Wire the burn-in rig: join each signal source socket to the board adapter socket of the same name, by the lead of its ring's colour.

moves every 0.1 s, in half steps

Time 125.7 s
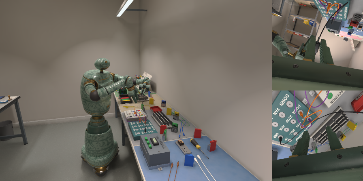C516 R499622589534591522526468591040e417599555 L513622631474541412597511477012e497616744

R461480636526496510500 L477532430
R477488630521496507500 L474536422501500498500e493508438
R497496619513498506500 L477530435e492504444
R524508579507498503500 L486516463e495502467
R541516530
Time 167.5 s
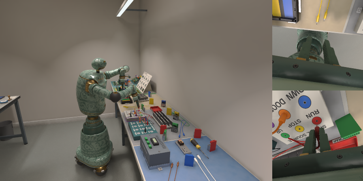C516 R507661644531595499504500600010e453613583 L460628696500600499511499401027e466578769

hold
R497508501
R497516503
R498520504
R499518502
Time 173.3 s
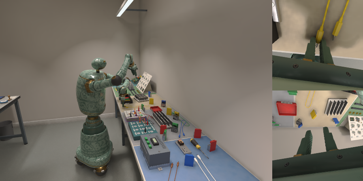C516 R496580668527586544434483573027e456578593 L460679696501600500512500401011e468617768

L522396501
L535386500498502499500
L546386496489512491500e497438521
L553388493480526480500e491462535
L561390492472538465500e485484544
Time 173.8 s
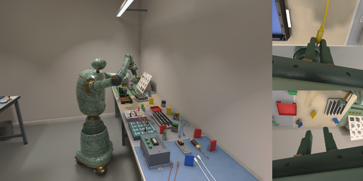C516 R496580668527585544434483573027e456578593 L470649696508599492502491400011e468599772

L566388490467546452500e480506555
L568386489465550441500e477526556
L568386489467552432500
L568386489472550426500
L568384489475544423500
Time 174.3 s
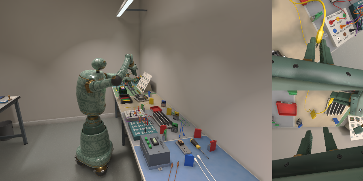C516 R496579668527585544434483573027e456578593 L488618693545576453448479417011e462605785

L569382487478538418500
R503500503500500500513 L570382486482532417500
R524504520 L573390480485522425500
R543508537502498501500 L573406474488516435500e508546464
R547508541 L563446467492508455500
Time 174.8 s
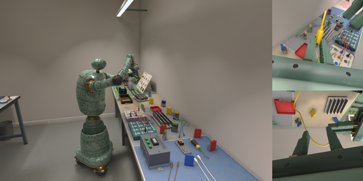C516 R501580672526585545433482572040e458578598 L507588688565528430425514436011e461617783

R539506535501500498500 L546484466495502476500
R521504521 L521498477
L504500491
hold
hold
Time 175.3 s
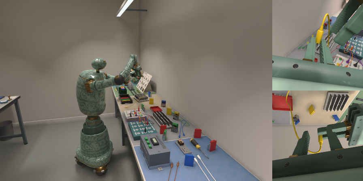C516 R507581677526585545433483572040e461579604 L513586684567520429426521436011e463620778

hold
hold
hold
hold
hold
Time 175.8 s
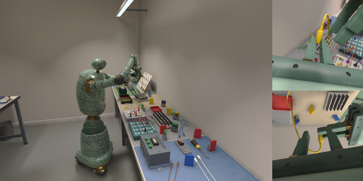C516 R507581677527585545433483572040e461579604 L513586683567520429426521436011e463620778

hold
hold
hold
hold
hold
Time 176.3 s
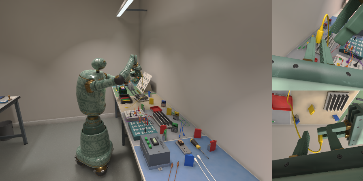C516 R507581677527585545433483572040e461579604 L513586683567520429426521436011e463620778

hold
hold
hold
hold
R513500515505498504487
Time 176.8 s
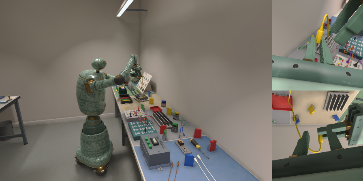C516 R507581677527585545433483572040e461579604 L513586683567520429426521436011e463620778

R526500529507498510500
R530500531
R522498523
R510498511 L498498499
R501498503501500498473
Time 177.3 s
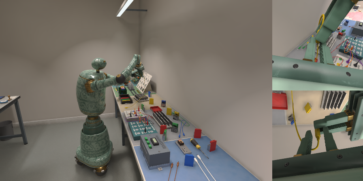C516 R513582683522585548433477571027e463578613 L513586684567520429426521436011e463620778

hold
hold
hold
L498498499498502499516
hold
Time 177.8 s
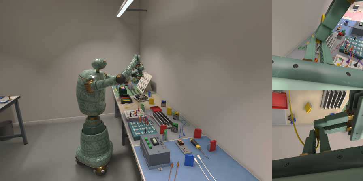C516 R513582683523585548433478571010e463579613 L513586683567520428426521436023e463621778

L500500500500500500500
hold
L494498504
L476492524
L455490546
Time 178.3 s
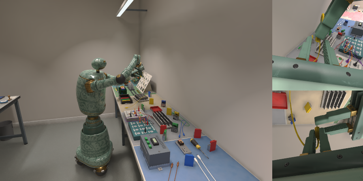C516 R513582683523585548433477571010e463579613 L512586685567520428426521436027e462620780

L436506550500500504500
L426536541505498513500
L426578517515494535500
L429616497526490560500
L431632487534484575500
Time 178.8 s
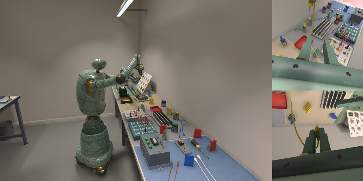C516 R513582683523585548433478571010e463579613 L493601693562542434425508434027e457616790

L430636486540476582500
L432634489546468582500
L433632492550464579500
L439628494551462571500
L443626496549464562500
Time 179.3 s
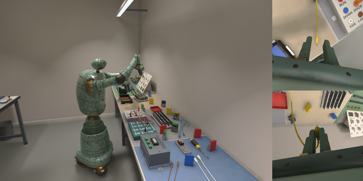C516 R513582683523585548433478571010e463579613 L476638690522595477450491414027e468600773

L448626494537472545500e520526428
L458620492525482527500e511556446
L470596493512492512500
L481568494
L488536497500500500500
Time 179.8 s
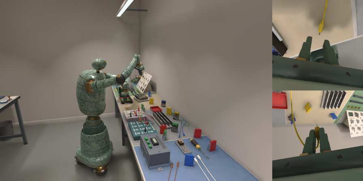C516 R513582683523585548433477571010e463579613 L466667688500600500465500406027e471611760

L494512499
hold
hold
hold
L500498500
hold
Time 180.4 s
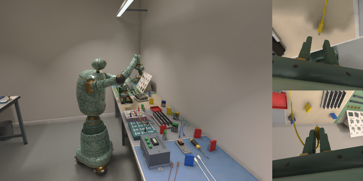C516 R513582683523585548433477571010e463579613 L466668688500600500465500406027e470612760

L503498499
hold
hold
hold
L498534495500494500500
L498568490500490500500
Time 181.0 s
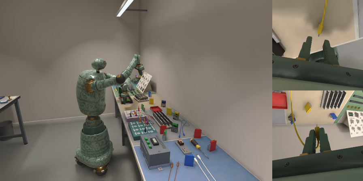C516 R513581683523585548433478571010e463579613 L466671687500600500466500406027e470614759

L496568494
L496548498
L498524499
L500508500500500500473
L500500500
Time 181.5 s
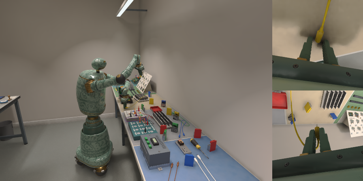C516 R513582683523585548433478571010e463579613 L466682686500600500469500405012e468622758

hold
hold
L497494501
L498460499
L500420500499500497500
L501394498494504493500
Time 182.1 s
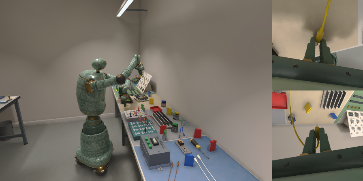C516 R513582683523585548433477571010e463579613 L466674686501600499469500405011e470616759

L502384496488510488500e505432518
L506378492479516479500e500442529
L512378488472520470500e497452536
L519380482469522462500e494464532
R499500493 L528378473467524457500
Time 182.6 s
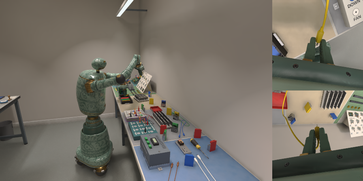C516 R513582683523585548433477571010e463579613 L469641684522595477454490412011e470601766

R498506455497506501500 L539382463467526452500
R496512412496512505500 L552390453468524450500
R496518382492516507500 L567402440468522448500
R496522373490520508500 L577414432471520447500
R496522369488522508500 L585432429474516451500
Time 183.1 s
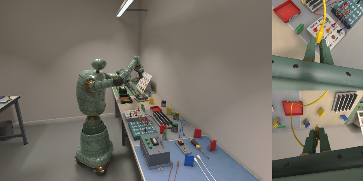C516 R513586660525588541443479579010e458580596 L484613670551567446432494427011e470604765

R494520368488524508500e461510425 L584450430478512457500
R494518368489528506500 L568466443483508466500
R494520368489528506500 L548480458488504477500e500536471
R494520368487528505500 L525490478495502487500e499522482
R496518369487530505500 L510496493
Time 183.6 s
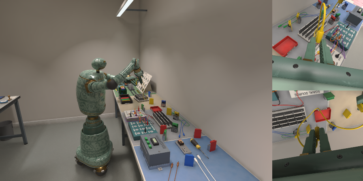C516 R512591624528593525466485593010e447583577 L500605657562544435426504432011e470614757

R496518369487530505500
R494520368488528503500
R494520368488528501500
R495518370489526500500
R494516372489524500500
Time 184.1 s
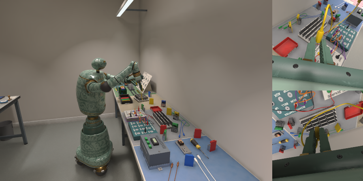C516 R511597588530595508492494599010e436585566 L500605657562544435426504432011e470614757

R495516379491520500500
R495514404494514499500
R498510431495510498500
R498504466
R500500491
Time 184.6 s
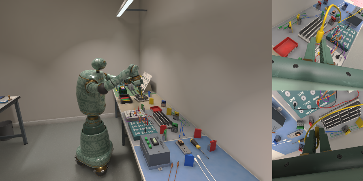C516 R510601565531595500504499600010e432587562 L500605657562544435426504432011e470614757

hold
R499498502
hold
hold
R499498502 L497500501
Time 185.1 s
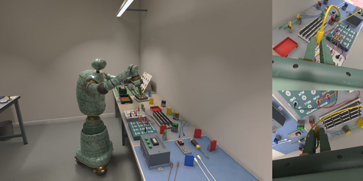C516 R510601565532595499504500600010e432587562 L500605657562544435426504432011e470614757

L496500500
R499498502
hold
hold
R499498502
